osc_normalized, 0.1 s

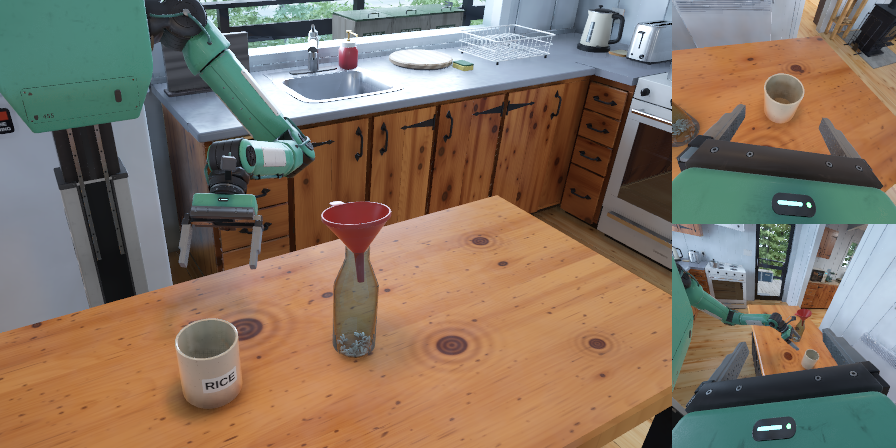R 365 -227 1465, 36 90 -22, 89 -27 36, 110. L 657 116 1101, 71 -42 -56, -51 -86 0, 110. Camera 1466 -109 1646, -75 43 -50, 49 87 2

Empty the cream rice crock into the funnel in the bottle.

done
